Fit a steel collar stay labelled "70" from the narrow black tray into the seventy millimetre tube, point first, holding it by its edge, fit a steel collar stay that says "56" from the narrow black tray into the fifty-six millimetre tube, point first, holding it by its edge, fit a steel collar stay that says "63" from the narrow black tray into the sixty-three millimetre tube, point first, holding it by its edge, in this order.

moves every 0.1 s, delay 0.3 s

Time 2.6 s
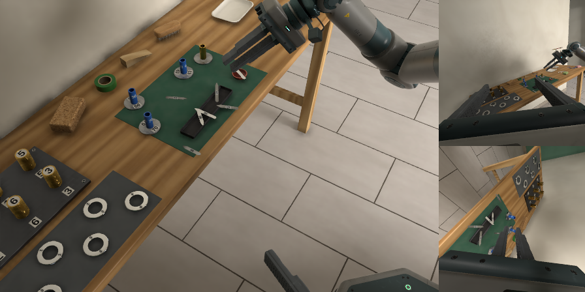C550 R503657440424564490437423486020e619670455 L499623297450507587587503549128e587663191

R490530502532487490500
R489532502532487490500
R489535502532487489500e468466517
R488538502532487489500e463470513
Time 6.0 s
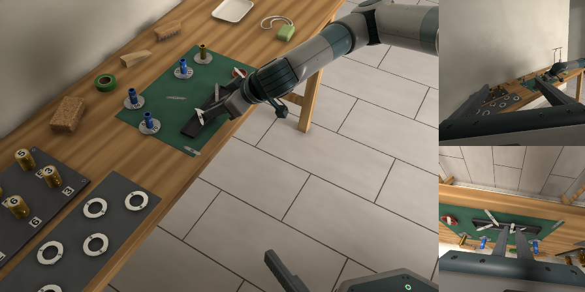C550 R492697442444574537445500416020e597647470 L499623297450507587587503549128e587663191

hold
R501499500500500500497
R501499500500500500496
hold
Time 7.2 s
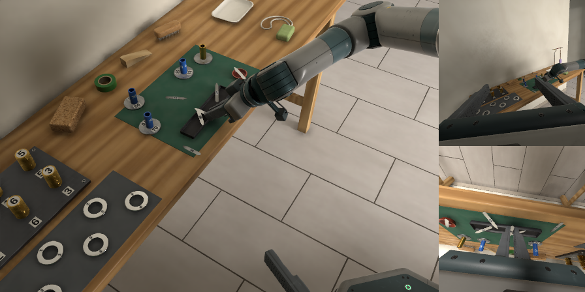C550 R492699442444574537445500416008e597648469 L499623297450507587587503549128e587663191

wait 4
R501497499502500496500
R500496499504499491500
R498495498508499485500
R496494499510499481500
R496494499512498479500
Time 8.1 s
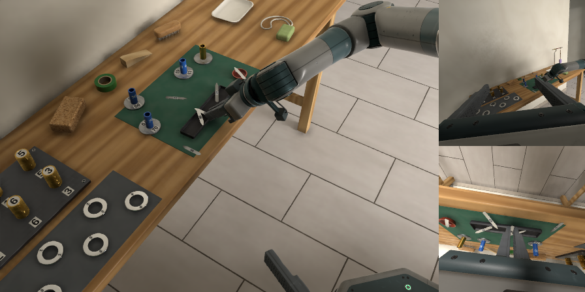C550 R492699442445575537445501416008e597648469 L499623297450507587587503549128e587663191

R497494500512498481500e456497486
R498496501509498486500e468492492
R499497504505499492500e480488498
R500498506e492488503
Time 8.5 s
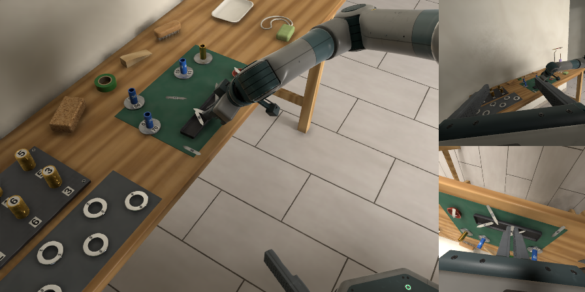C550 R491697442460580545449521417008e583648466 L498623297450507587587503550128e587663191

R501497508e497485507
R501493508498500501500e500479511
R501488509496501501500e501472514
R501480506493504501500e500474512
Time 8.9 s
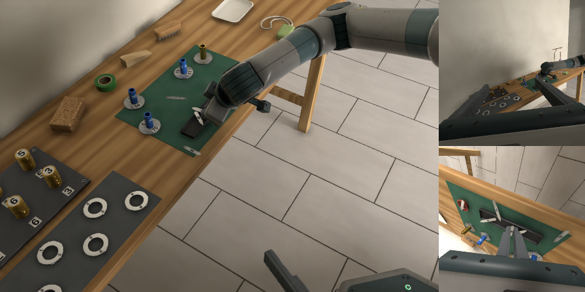C550 R490697443470581551454534418008e575645464 L499623297450507587587503549128e587663191

R501473502490508501500
R497468499486514502500
R493467497483519502500
R488470495479523503500e487495496
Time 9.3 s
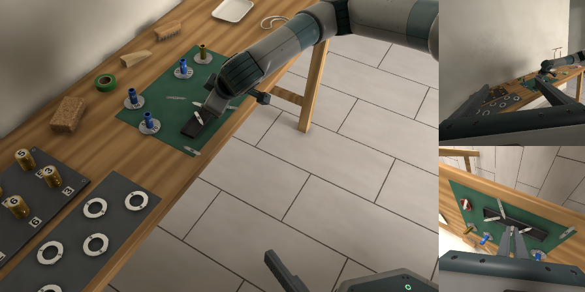C550 R490693446470582548452531418008e575636469 L499623297450507587587503549128e587663191

R484474494477525503500e485495495
R481478493476526503500e484498493
R480482493476527503500 L502499499
R479485492476527503500e486503492
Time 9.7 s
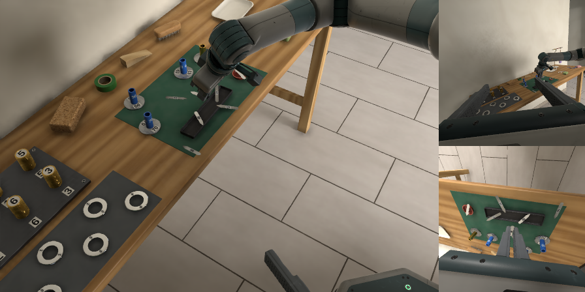C550 R488683446476590537436514425008e573633469 L499623297450507587587503549128e587663191

R479487492476527504500e489498495
R478487492476527504500
R479488493476527504500
R479490492476526504500
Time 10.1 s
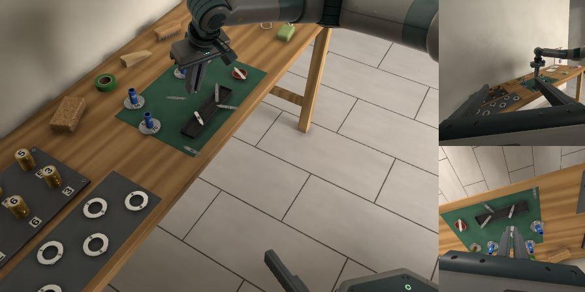C550 R480677444482597516415492449008e568632467 L499623297450507587587503549128e587663191

R479491493476526504500
R479492493476527504500
R479493493476527504500e498518491
R479494493476527503500e499520490
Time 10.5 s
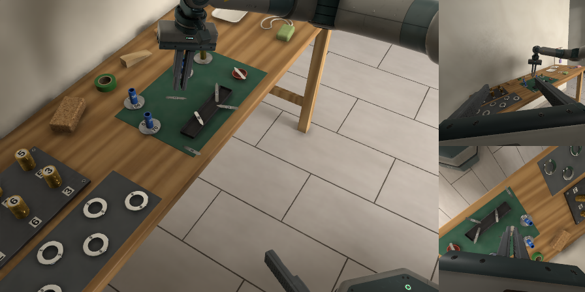C550 R473673441479598494404478483008e566633466 L499623296450507587587503549128e587663191

R479495492476527503500e501522489
R480497493476527503500e503523490
R480498493476527504500e506526489
R481499494476527504500e508529488
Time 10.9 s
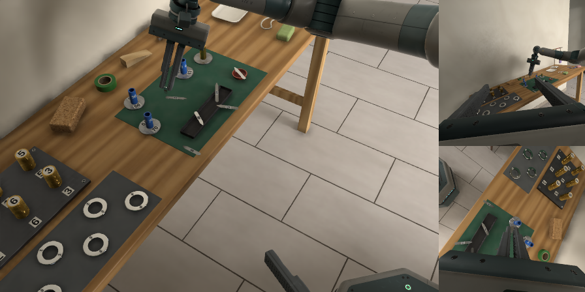C550 R465671439469592474406475522008e565638463 L499623296450507587587503549128e587663191

R482500494477526504500e509530486
R485503494479523503500
R489506496483520503500
R494509497488514502500
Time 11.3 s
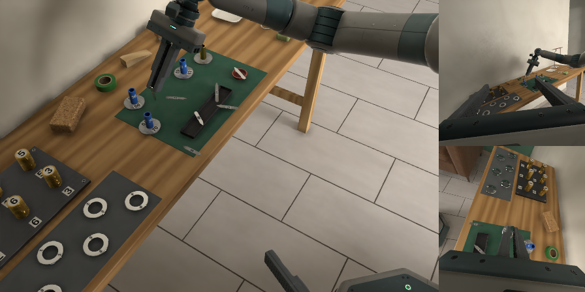C550 R457671437455580461420483557008e567647460 L499623296450507587587503549128e587663191

R498509498492510502500
R500507499495506501500
R501505499
hold
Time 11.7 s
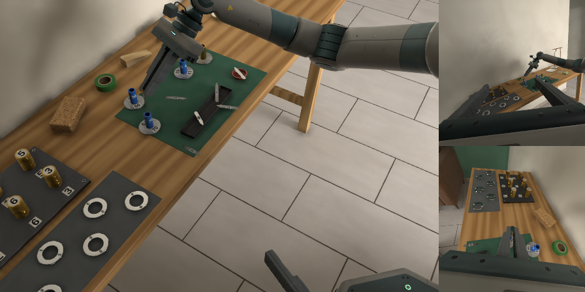C550 R453673436442570457437496578008e571656455 L499623296450507587587503549128e587663191

R501500499500501500500
hold
hold
hold
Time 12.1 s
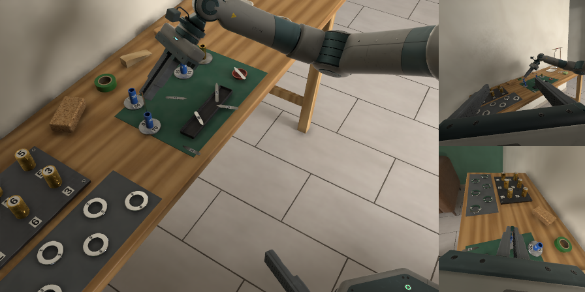C550 R452675435439567457442499581008e573659454 L499623296450507587587503549128e587663191

R501501500
R502503500
R502505500
R502507500
R501509500
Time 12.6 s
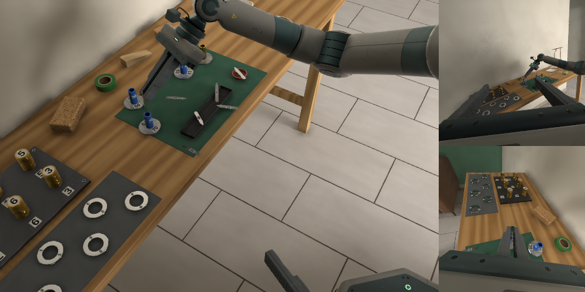C550 R452675436439567458442499582008e573659454 L499623296450507587587503549128e587663191

R501512499
R501513499
R502513499
R501513500
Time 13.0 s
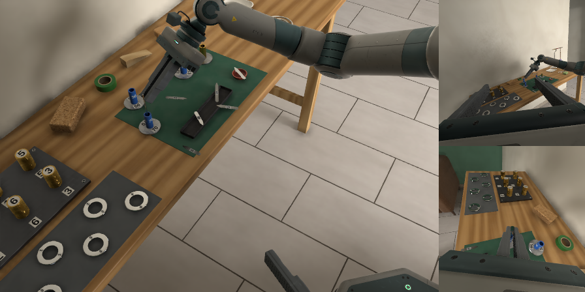C550 R452678436439567457442499582008e573660454 L499623296450507587587503549128e587663191

R501513500e499507493
R501512499
R501510499
R501507499
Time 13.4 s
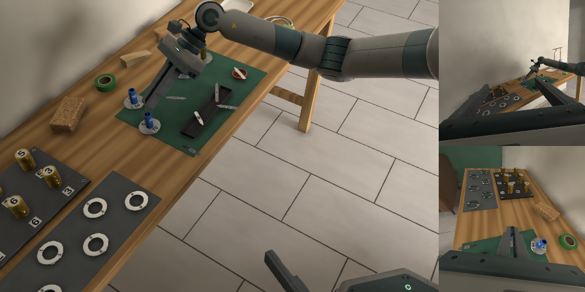C550 R452683436439567457442499582008e574662453 L499623296450507587587503549128e587663191

R501504499
R502502499
hold
hold
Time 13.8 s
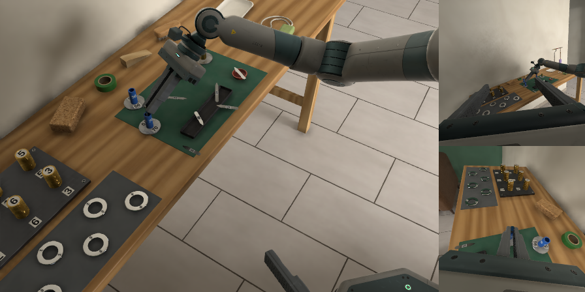C550 R452688436439567457442499582008e575664451 L499623296450507587587503549128e587663191

hold
R501498500500500500512
hold
hold
hold
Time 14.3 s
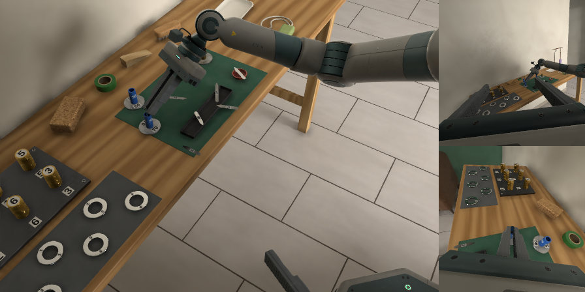C550 R452689436439567458442499582008e575664451 L499623296450507587587503549128e587663191

hold
hold
R506488502500499500500
R513477506501496500500
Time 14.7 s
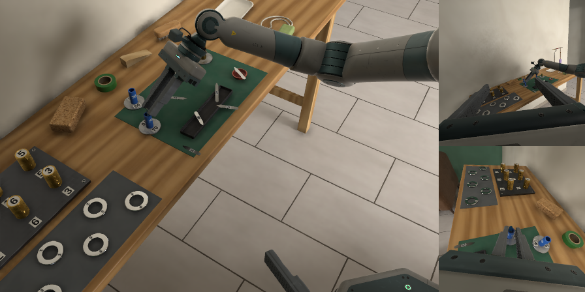C550 R452689436439567457442499582020e575664451 L499623296450507587587503549128e587663191

R522467510502488499500
R528463511503478499500
R529468509504471499500e483466518
R528477506505466499497e475466512
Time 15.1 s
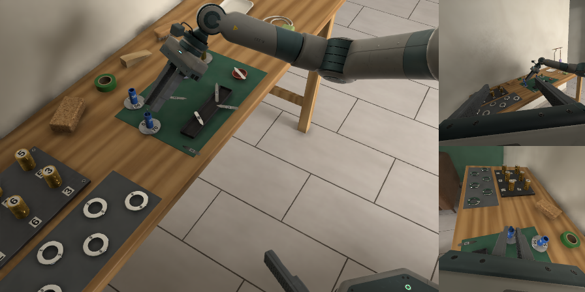C550 R455684437441568456440499580020e576662452 L499623296450507587587503549128e587663191

R526486503506464498500e469467505
R525491503506464498500e466468501
R525496503506464498500e467465501
R526500504505464498500e469462502
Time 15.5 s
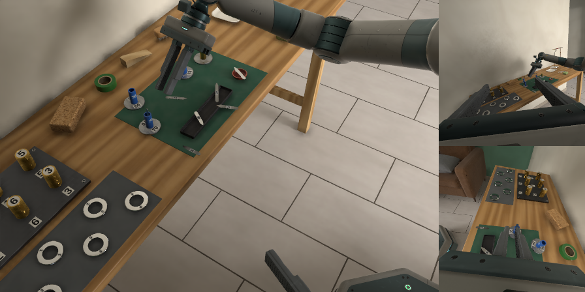C550 R464675440459571442416496555017e573652459 L499623297450507587587503550128e587663191

R527505505506464498500e472460502
R527511506506465498500e472464498
R527521506506465498500e474473492
R526531504505467498500e475483488
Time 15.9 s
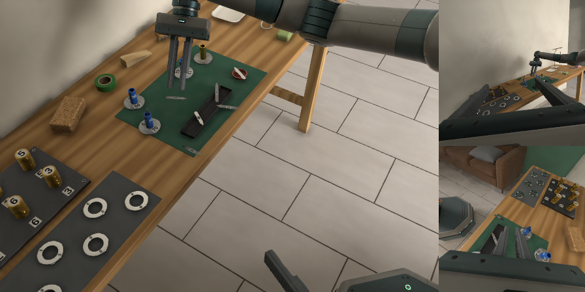C550 R472674441488576436401496514017e562640460 L499623296450507587587503550128e587663191

R521537501504474499500e480493488
R515539498503482499500e485501488
R509532497503490500500e490507490
R505524496502494500500e492508490
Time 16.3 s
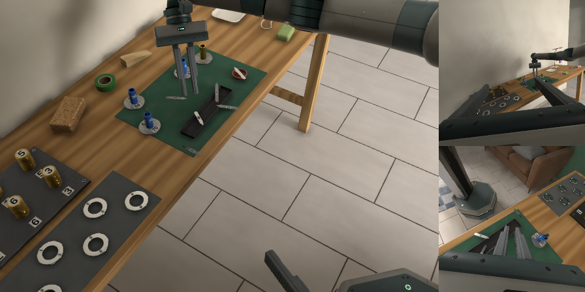C550 R481683443515579441404499473017e554630459 L499623296450507587587503550128e587663191

R502515497
R502509498
hold
hold
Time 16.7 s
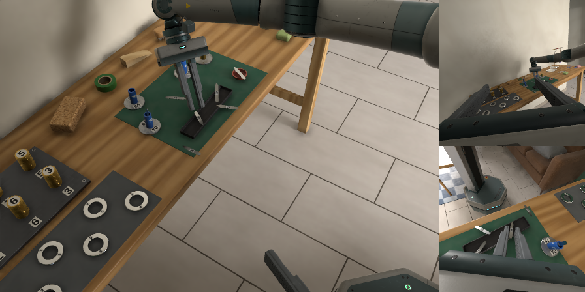C550 R484694442523581445408500461017e550631456 L499623297450507587587503549128e587663191

R501499499
hold
hold
hold
hold
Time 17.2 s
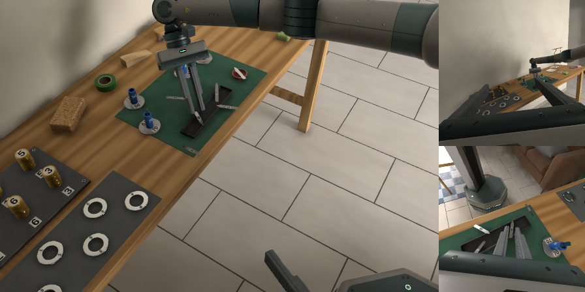C550 R484696442524581446408500460017e550632456 L499623296450507587587503549128e587663191

R502500499
R502503498
R502504498
R502504498
R501504499
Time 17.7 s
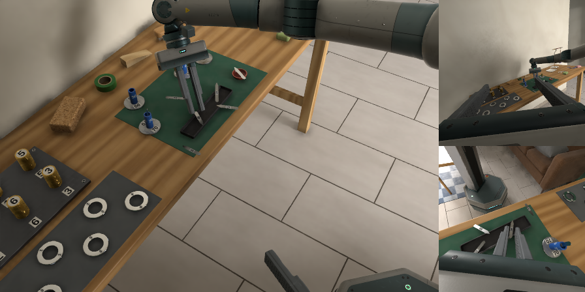C550 R484696442524581446408500460017e550632456 L499623296450507587587503549128e587663191

R501503499
R501503499
R501503499
R501499499
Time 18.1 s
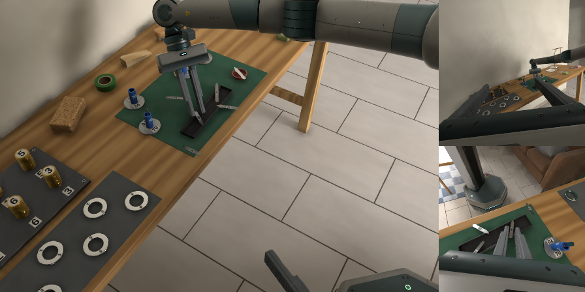C550 R484698442524581446408500460017e550633455 L499623296450507587587503549128e587663191

hold
hold
hold
hold
